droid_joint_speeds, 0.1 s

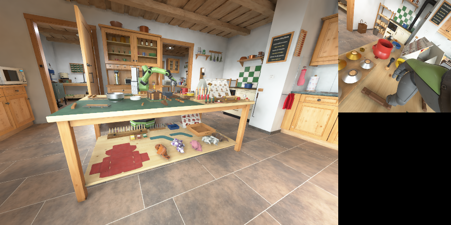R joints -35 135 59 57 122, 580 -456 910, 0 8 -100, 91 41 4, 50, tips 15 15 124, 23 80 126, 6 79 125, -10 40 66. Torso joints 406. Base. Camera 473 -2261 988, 3 96 -27, 100 -2 2

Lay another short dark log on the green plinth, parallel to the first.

[-0.11, -0.03, 0.23, -0.34, -0.05, 0.48, 0.000, 0.000, 0.000, 0.000, 0.000, 0.000, 0.000, 0.000, 0.000, 0.000, 0.000, 0.000, 0.000, 0.000, 0.000, 0.00]
